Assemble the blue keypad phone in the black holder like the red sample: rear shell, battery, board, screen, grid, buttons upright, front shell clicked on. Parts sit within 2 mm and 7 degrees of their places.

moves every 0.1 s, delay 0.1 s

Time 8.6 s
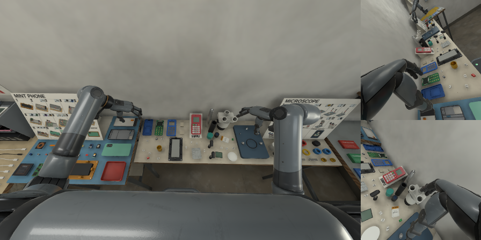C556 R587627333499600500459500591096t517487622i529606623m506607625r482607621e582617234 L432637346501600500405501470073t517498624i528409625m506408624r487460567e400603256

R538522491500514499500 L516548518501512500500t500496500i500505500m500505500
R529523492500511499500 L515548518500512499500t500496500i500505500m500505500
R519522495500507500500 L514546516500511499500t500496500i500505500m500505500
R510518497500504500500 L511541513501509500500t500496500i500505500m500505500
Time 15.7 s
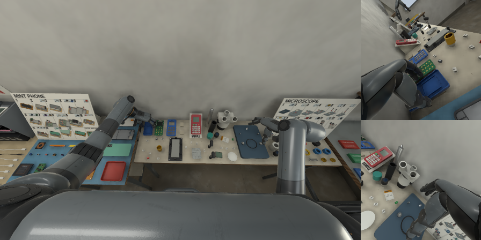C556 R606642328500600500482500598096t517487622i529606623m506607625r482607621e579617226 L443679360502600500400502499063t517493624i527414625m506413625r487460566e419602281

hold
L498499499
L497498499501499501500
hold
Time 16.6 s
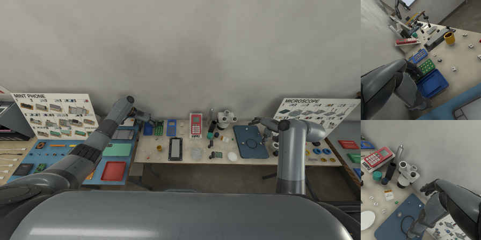C556 R606642328500600500482500598096t517487622i529606623m506607625r482607621e579617226 L442679360501600501400501498065t517494624i527413625m506413625r487460566e418603280

L503503503499499499500
L502505501
L500506500
L500506500
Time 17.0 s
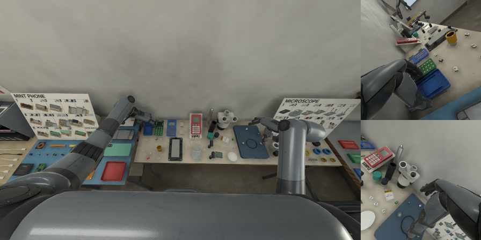C556 R606642328500600500482500598096t517487622i529606623m506607625r482607621e579617226 L443680361502600500400502497065t517494624i527413625m506413625r487460566e419602282

L500506501
L500505500
L500503500
hold
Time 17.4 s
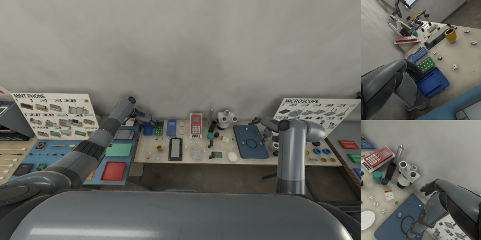C556 R606642328500600500482500598096t517487622i529606623m506607625r482607621e579617226 L443683361502600500400502497065t517494624i527413625m506413625r487460566e421602283

hold
L500500500
hold
Lt500498500i500503500m500503500
Lt500492500i499509500m500508500
Lt500498500i500503500m500504500
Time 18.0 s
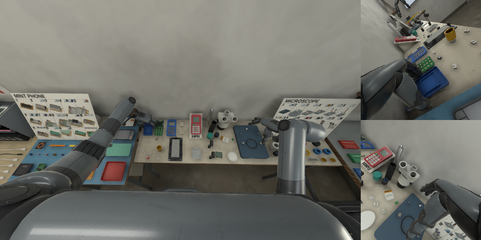C556 R606642328500600500482500598096t517487622i529606623m506607625r482607621e579617226 L443683361502600500400502497064t517494624i527413625m506413624r487460566e421602284

Lt500495500i500502500r500500499
Lt500489499i500503500m500502499r500500497
Lt501484499i500506500m500505499
Lt501486499r500500497
Lt501485499i499509500m500509499r500500497
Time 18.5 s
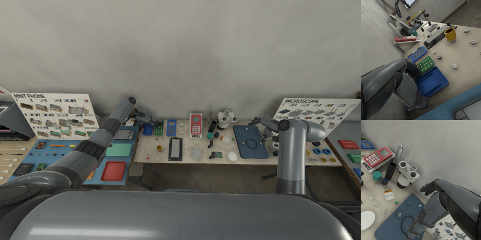C556 R606642328500600500482500598096t517487622i529606623m506607625r482607621e579617226 L443683361502600500400502497058t517490624i527416625m506416624r487460564e421602284

hold
Lr500500497
Lr500500497
L500499499
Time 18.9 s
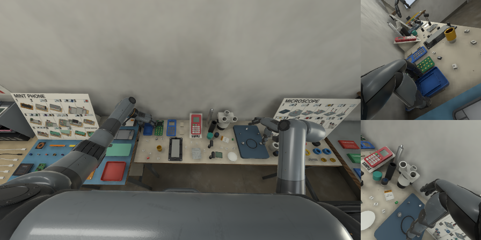C556 R606642328500600500482500598096t517487622i529606623m506607625r482607621e579617226 L443683361502600500400502497057t517490624i527417625m506417625r487460561e421602284

L500492498r500499497
L502485495
L507479488
L514476480r500499499
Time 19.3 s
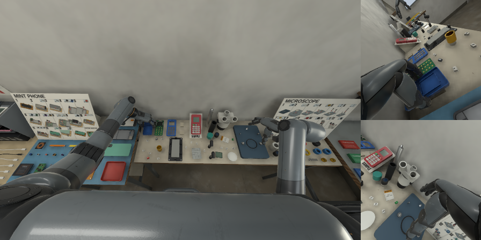C556 R606642328500600500482500598096t517487622i529606623m506607625r482607621e579617226 L443681360502600500400502497057t517490624i527417625m506417625r487459558e419603281

L523479474
L530484472500501500500
L535489471
L537492471499501499500
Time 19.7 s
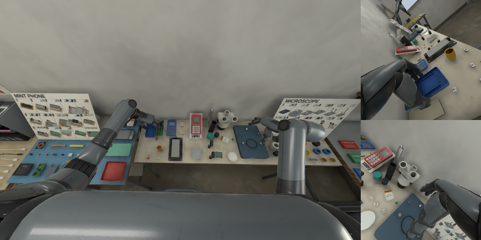C556 R606642328500600500482500598096t517487622i529606623m506607625r482607621e579617227 L453671350501600500400501498057t517490624i527417625m506417625r487458557e414608268

L537495472499502499500
L537497472
L538499472500501500500
L538501472500501500500
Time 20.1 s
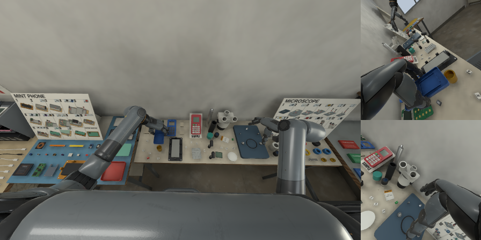C556 R606642328500600500482500598096t517487622i529606623m506607625r482607621e579617226 L467668339502600500400502500057t517490624i527417625m506417625r487458557e416612259

L538504473
L536508474500501499500
L529513479
L521516485500501500500
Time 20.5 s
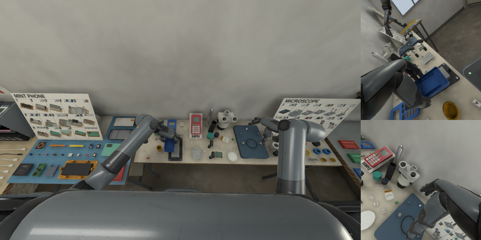C556 R606642328500600500482500598096t517487622i529606623m506607625r482607621e579617226 L486670325502600500400502501057t517490624i527417625m506417625r487458557e420616252

L511516492
L504513497
hold
L500502500
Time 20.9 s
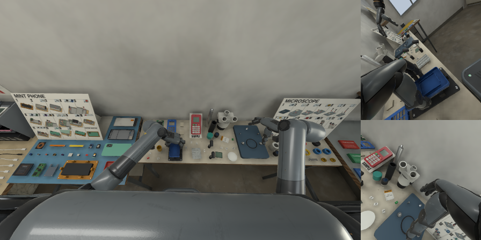C556 R606642328500600500482500598096t517487622i529606623m506607625r482607621e579617226 L492677321502600500400502502057t517490624i527417625m506417625r487458557e423617250

Lt502485499r500499500
hold
hold
L501500501499500498500
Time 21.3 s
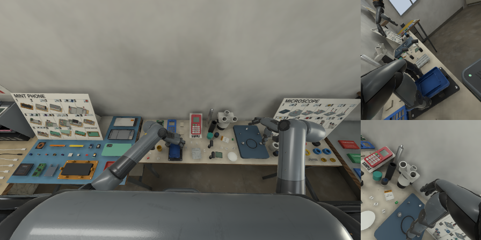C556 R606642328500600500482500598096t517487622i529606623m506607625r482607621e579617226 L492677321502600500400502502057t517490624i527417625m506417625r486457557e423617250

L502501501499500496500
L501503501499500497500
L500505500
L500505500
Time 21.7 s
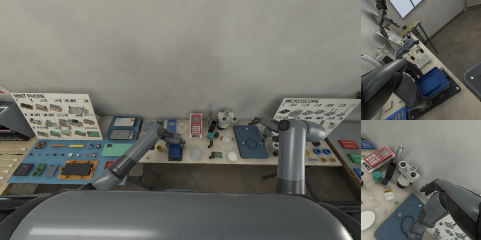C556 R606642328500600500482500598096t517487622i529606623m506607625r482607621e579617226 L493678321506600498400506502057t517490624i527417625m506417625r486457557e424617250

L500506500
L500506500
L500506500
L500505499
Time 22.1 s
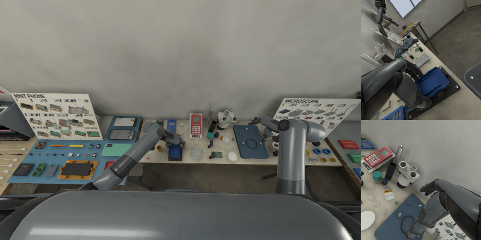C556 R606642328500600500482500598096t517487622i529606623m506607625r482607621e579617226 L492680322506600498400506502057t517490624i527417625m506417625r486457557e424617251

L500500500
hold
hold
hold
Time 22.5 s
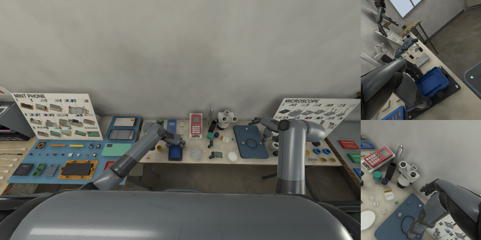C556 R606642328500600500482500598096t517487622i529606623m506607625r482607621e579617227 L493680322506600498400506502057t517490624i527417625m506417625r486457557e424617251

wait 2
Lt500488499i500507499m500506499
L500500499t500495500i500502500m500502500
Lt500501500i500499500m500499500
Lt500501500
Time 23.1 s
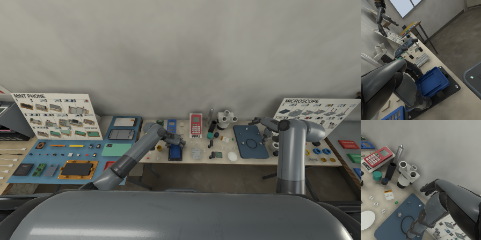C556 R606642328500600500482500598096t517487622i529606623m506607625r482607621e579617226 L493680321506600498400506502058t517491624i527417625m506416625r486457557e424617251

Lt500502500i500498500m500498500
Lt500502500i500497500m500498500
Lt500503500i500497500m500497500
Lt500502500r500500501
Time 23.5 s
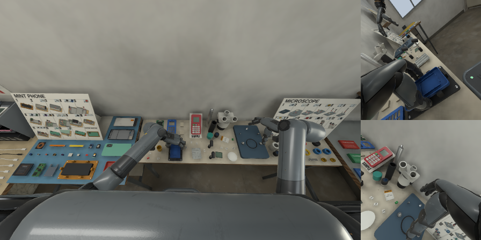C556 R606642328500600500482500598096t517487622i529606623m506607625r482607621e579617226 L493681321506600498400506502062t517493624i527414625m506414625r486457557e424617251

Lt500501500r500501505
hold
Lr500501505
Lr500501505
hold
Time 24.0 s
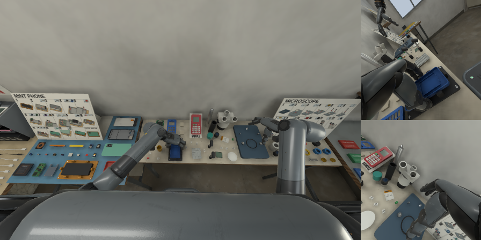C556 R606642328500600500482500598096t517487622i529606623m506607625r482607621e579617226 L493681321506600498400506502066t517495624i527413625m506412625r487458561e424617251

Lr500501504
L500496500
L500490500
L500484500
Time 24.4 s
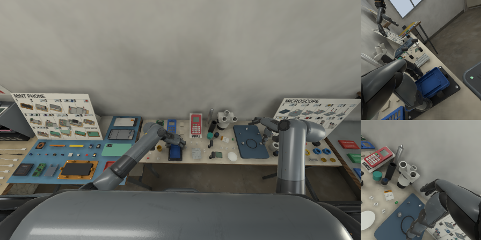C556 R606642328500600500482500598096t517487622i529606623m506607625r482607621e579617226 L493680321506600498400506502066t517495624i527413625m506412625r487459566e424617251

L500481500
L499487500
L499495500
L500499500
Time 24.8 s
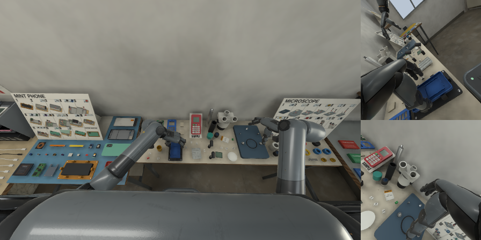C556 R606642328500600500482500598096t517487622i529606623m506607625r482607621e579617227 L493673321506600498400506502066t517495624i527413625m506412625r487459567e422617251

hold
hold
Rt514508503i501506498m500503500
Rt545535499i502515493m500514497r499506498
Rt560566482i503529481m500527492r498516493
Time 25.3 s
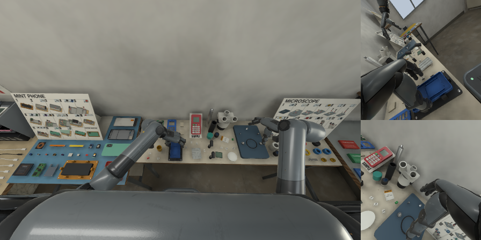C556 R606642328500600500482500598096t519488622i529607623m506607625r482607621e579617226 L493673321506600498400506502066t517495624i527413625m506412625r487459567e422617250

Rt544588462i503530478m500537482r497530482
Rt505585453i503525477m500527485r497525484
Rt483557467i502513487m500515489r498521484
Rt481526485i501505494m500507493r499509492
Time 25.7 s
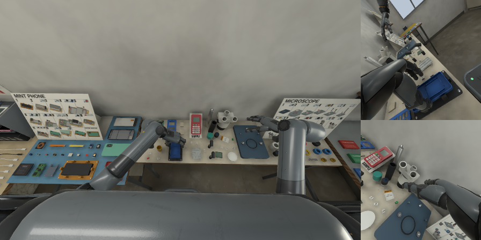C556 R606642328500600500482500598050t582574590i533637604m506644610r479633607e579617226 L493673321506600498400506502066t517495624i527413625m506412625r487459567e422617250

Rt489506499i500499501m500497502r500503497
Rt492495509i499493507m500455520r502479515
Rt488487515i498484513m500405503r507426517
Rt478483516i498481514m500401464r509399481
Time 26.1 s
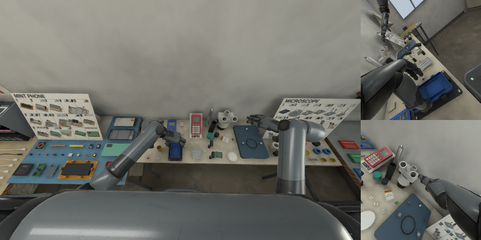C556 R606642328500600500482500598024t563598578i533637603m506639613r479638603e579617226 L493673321506600498400506502066t517495624i527413625m506412625r487459567e422617250

Rt476488509i498484510m500436440r506419446
Rt483491504i499490505m500480454r502464445
Rt493492500i499494503r500495472
Rt496492497i499494502m500500495r500500493
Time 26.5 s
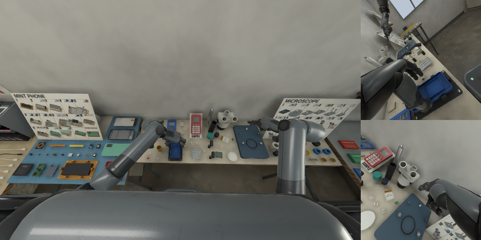C556 R606642328500600500482500598000t540586598i530616619m506540570r487536569e579617226 L493673321506600498400506502066t517495624i527413625m506412625r487459567e422617250

Ri500498500m500500498r500501496 L500499500
R498504500500498500500i500500499 L498493500500499500500
R495510501499495500500t499497499i500502498 L494485500500498500500
R492516502498491500500t499498499i500503498 L483482501500495500500
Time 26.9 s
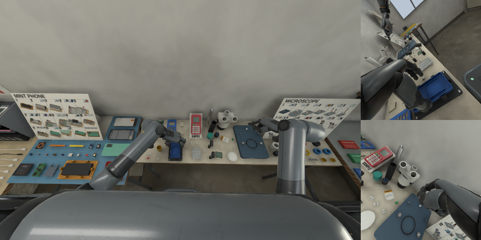C556 R606642328500600500481500598000t537580595i529608623m506540565r487537561e579617226 L493673321506600498400506502066t517495624i527413625m506412625r487459567e422617250

R489520503498488499500i500503498 L470483502500492501500
R487525504498487499500i500504497 L459486502500488501500
R485527504498486499500i500504497 L453490502500486501500e484495475
R485528503498485499500i500504497 L451493502500486501500e487494475
